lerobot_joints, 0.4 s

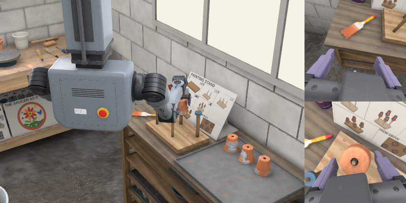R joints 37 6 2 57 -6 -67 7, 724 -315 1048, 46 -5 -89, -10 -99 0, 86. L joints 38 -7 31 44 -41 -52 -37, 710 133 1019, 50 -58 -65, -76 -65 -1, 94. Torso joints 725. Base. Camera -1544 -476 2300, 87 13 -48, 14 -99 -1
{"right_j1.pos": 36.8, "right_j2.pos": 5.5, "right_j3.pos": 2.3, "right_j4.pos": 57.5, "right_j5.pos": -5.8, "right_j6.pos": -66.9, "right_j7.pos": 7.2, "right_grip.pos": 91, "left_j1.pos": 38.3, "left_j2.pos": -7.1, "left_j3.pos": 30.7, "left_j4.pos": 43.9, "left_j5.pos": -40.8, "left_j6.pos": -52.2, "left_j7.pos": -36.5, "left_grip.pos": 100, "t1.pos": 724.9, "forward.pos": 0.0, "left.pos": 0.0, "turn_left.pos": 0.0}

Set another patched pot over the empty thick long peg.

{"right_j1.pos": 36.5, "right_j2.pos": 5.5, "right_j3.pos": 3.0, "right_j4.pos": 62.0, "right_j5.pos": -6.2, "right_j6.pos": -71.1, "right_j7.pos": 7.4, "right_grip.pos": 91, "left_j1.pos": 38.3, "left_j2.pos": -7.1, "left_j3.pos": 30.7, "left_j4.pos": 43.9, "left_j5.pos": -40.8, "left_j6.pos": -52.2, "left_j7.pos": -36.5, "left_grip.pos": 100, "t1.pos": 725.0, "forward.pos": 0.0, "left.pos": 0.0, "turn_left.pos": 0.0}
